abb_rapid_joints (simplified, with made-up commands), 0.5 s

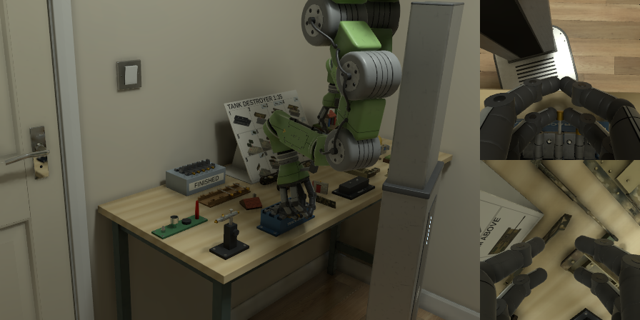R joints 60 -18 64 60 131 133 -136, 283 -541 136, 0 0 -100, -89 -46 0, 29, tips 18 -22 146, 18 23 147, -18 22 147, -18 -22 147. L joints -35 -53 49 95 69 -149 -8, 149 109 62, -38 10 -92, 27 96 -1, 0, tips 18 6 146, 18 -7 146, -18 -10 147, -18 11 147. Torso joints 807. Base. Camera -281 1338 658, 43 -84 -33, -88 -47 3
T_ROB_R: MoveAbsJ [59.6,-18.1,63.8,59.8,131.2,133.0,-136.2], v10, fine, tool0;
T_ROB_R: g_MoveTo 29.0;
T_ROB_R: Set_thumb [18.4,-22.2,146.3];
T_ROB_R: Set_index [18.4,22.8,147.0];
T_ROB_R: Set_middle [-18.4,22.4,146.8];
T_ROB_R: Set_ring [-18.4,-22.2,146.7];
T_ROB_L: MoveAbsJ [-34.5,-52.5,48.9,95.1,69.3,-148.9,-8.3], v10, fine, tool0;
T_ROB_L: g_MoveTo 0.0;
T_ROB_L: Set_thumb [18.5,6.0,146.2];
T_ROB_L: Set_index [18.4,-7.0,146.0];
T_ROB_L: Set_middle [-18.4,-9.5,146.9];
T_ROB_L: Set_ring [-18.4,10.8,147.0];
Set_torso [807.3];
Set_base [0.0,0.0,0.0];

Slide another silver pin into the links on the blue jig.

T_ROB_R: Set_thumb [18.4,-22.5,146.3];
T_ROB_R: Set_index [18.4,22.7,147.0];
T_ROB_R: Set_middle [-18.4,22.5,146.8];
T_ROB_R: Set_ring [-18.4,-22.3,146.6];
T_ROB_L: MoveAbsJ [-34.5,-52.4,48.8,95.1,69.1,-148.8,-8.4], v10, fine, tool0;
T_ROB_L: g_MoveTo 14.3;
T_ROB_L: Set_thumb [18.4,16.1,147.0];
T_ROB_L: Set_index [18.4,-15.3,147.0];
T_ROB_L: Set_middle [-18.4,-15.1,146.8];
T_ROB_L: Set_ring [-18.4,15.0,146.9];
